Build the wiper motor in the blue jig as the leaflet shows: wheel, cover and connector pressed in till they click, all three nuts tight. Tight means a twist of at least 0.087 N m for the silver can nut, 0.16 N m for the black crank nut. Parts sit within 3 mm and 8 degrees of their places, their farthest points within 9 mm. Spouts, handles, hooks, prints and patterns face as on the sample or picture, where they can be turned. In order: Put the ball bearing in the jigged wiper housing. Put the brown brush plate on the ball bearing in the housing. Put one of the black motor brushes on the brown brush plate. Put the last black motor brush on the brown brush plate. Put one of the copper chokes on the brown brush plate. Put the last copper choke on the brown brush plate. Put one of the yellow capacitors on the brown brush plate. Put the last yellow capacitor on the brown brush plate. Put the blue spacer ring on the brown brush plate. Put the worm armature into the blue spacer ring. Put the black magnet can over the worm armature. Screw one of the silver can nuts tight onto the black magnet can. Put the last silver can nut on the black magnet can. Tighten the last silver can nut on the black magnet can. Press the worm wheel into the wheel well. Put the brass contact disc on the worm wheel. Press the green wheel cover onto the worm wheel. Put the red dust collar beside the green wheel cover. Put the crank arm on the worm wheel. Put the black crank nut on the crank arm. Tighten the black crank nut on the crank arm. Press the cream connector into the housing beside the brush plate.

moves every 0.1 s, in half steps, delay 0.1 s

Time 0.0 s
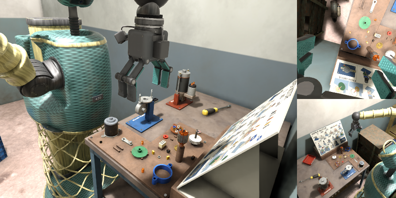C526 R502548357500600500566500575112e383479341

hold
B495500500
B482500500
B466500500
B455500500
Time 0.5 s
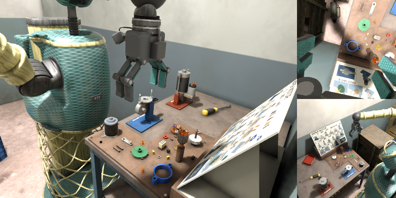C526 R497548361499600500566500575112e378479346

B453500500
B459500500
B471500500
R502502498
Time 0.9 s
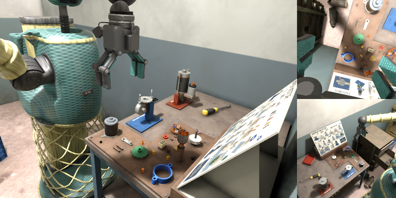C526 R483547373500600500566500575112e365479357

hold
hold
hold
hold
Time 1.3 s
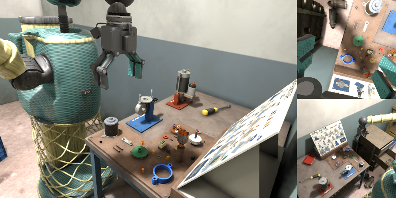C526 R483548373500600500566500575112e364479358

hold
hold
hold
hold
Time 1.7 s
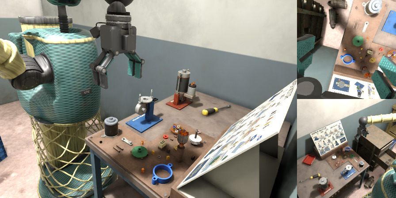C526 R483548373500600500566500575112e364479358

hold
hold
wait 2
Re500494498
hold
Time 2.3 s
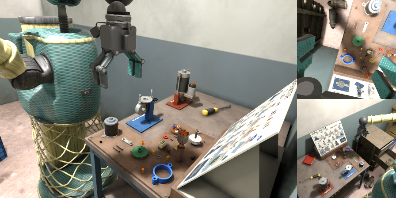C526 R483548373500600500566500575112e364479358

Re503488496
R500502500e503488496
Re503484494
Re503486494
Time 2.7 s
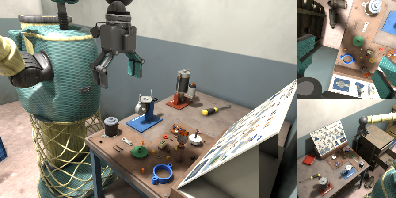C526 R483548373500600500566500575112e365476357

Re503482494
Re505480495
Re505478495
R502502502e505478493
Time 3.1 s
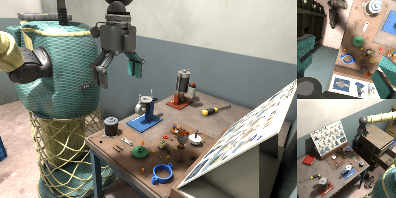C526 R483548373500600500566500575112e365472356

Re505476493
Re505474493
Re506472491
Re508470491
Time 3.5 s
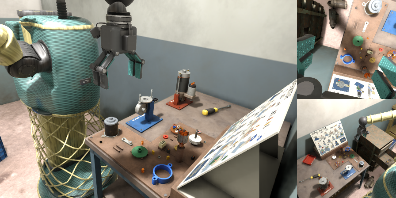C526 R483548373500600500566500575112e367466354

Re508470491
Re508470491
Re508468491
Re510468492
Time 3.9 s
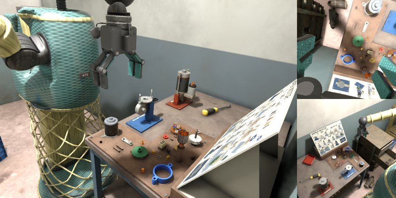C526 R483548373500600500566500575112e369460352

Re510468492
Re512468492
Re512468492
R500500500e512468492
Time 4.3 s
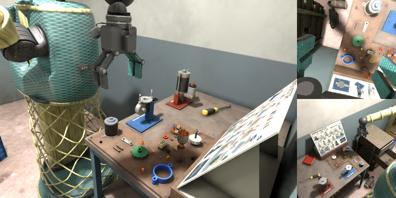C526 R483548373500600500566500575112e371453350

Re512468492
Re514468492
Re514468492
Re514468492
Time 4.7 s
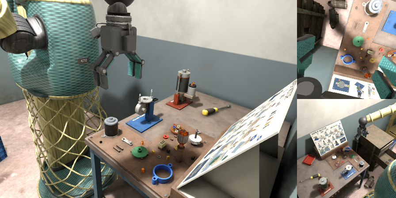C526 R483548373500600500566500575112e374446349

Re514470492
Re514470492
Re516470493
Re516470493
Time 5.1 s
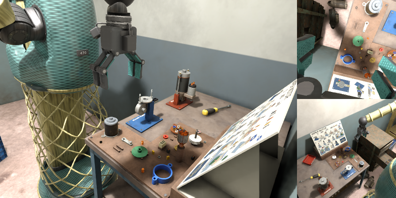C526 R483548373500600500566500575112e377439347

Re516472493
Re516472493
Re517470493
Re519470493
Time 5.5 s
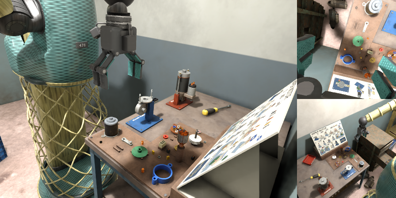C526 R483548373500600500566500575112e381433345

Re519470493
Re519470493
Re519472493
Re519472493
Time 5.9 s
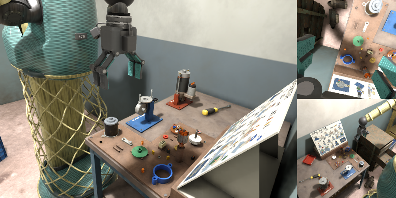C526 R483548373500600500566500575112e385427344

Re519472493
Re517476495
R500498500e515478496
Re515482496
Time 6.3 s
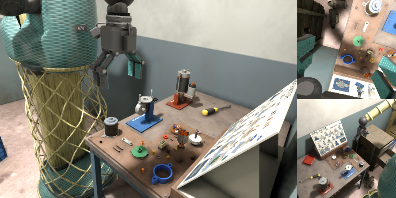C526 R483548373500600500566500575112e389422342

Re513482496
Re513484496
Re511486498
Re511488498
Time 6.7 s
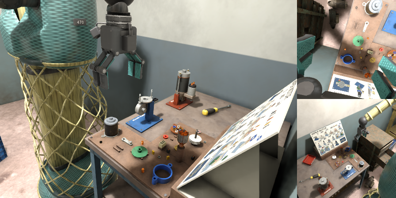C526 R483548373500600500566500575112e392418342

hold
Re506490499
hold
R502496502e506492499
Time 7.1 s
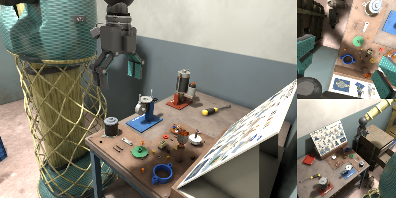C526 R483548373500600500566500575112e394416341

Re504496499
hold
hold
R500498500
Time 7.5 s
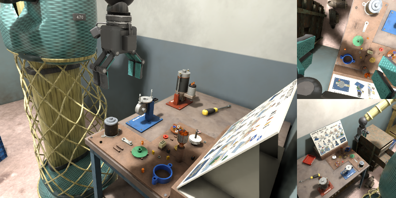C526 R483548373500600500566500575112e394416341

hold
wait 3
R501500506502500500500
R504500513504498499500e504498501
R504500521506498499500e504498501
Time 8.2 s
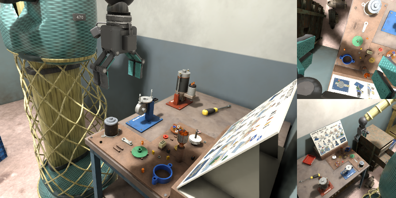C526 R483548374500600501565499576112e394416341

R505498527511496498500e504500501
R508498534513494496500e504500501
R511498541515494496500e506500501
R512498547517494495500e508502501
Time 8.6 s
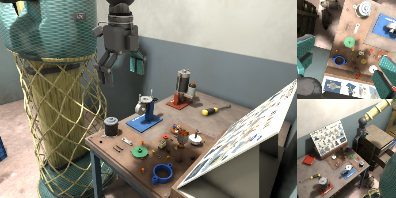C526 R485548381502599510562491578112e396416342

R515496551519494493500e506502501
R519492556522494492500e508502501
R520490560524494490500e508504499
R524486563524494488500e508504499
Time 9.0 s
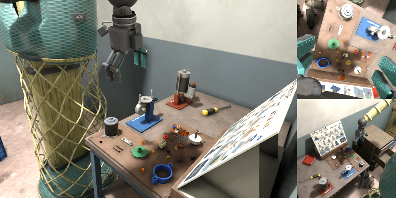C526 R489546393507596525558475578112e398416342

R528484564525496486500e510504502
R533480567525496484500e512504502
R535478567525496482500e512506500
R540476564523498482500e512506500
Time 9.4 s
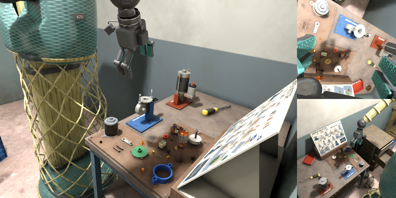C526 R495543407516589542551456573112e401416343

R542474560522502479500e512506500
R545470557522504477500e512506500
R546470553520506477500e512506500
R549472547516508476500e514508500
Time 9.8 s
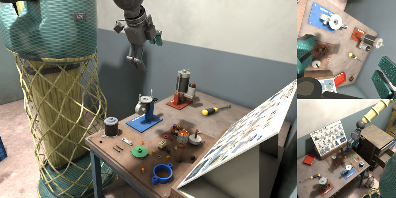C526 R505537419530578554545438564112e405416344

R550474539514510476500e514508500
R551476531510512477500e516508501
R548478525506514479500e516508503
R548482518503516480500e516508503
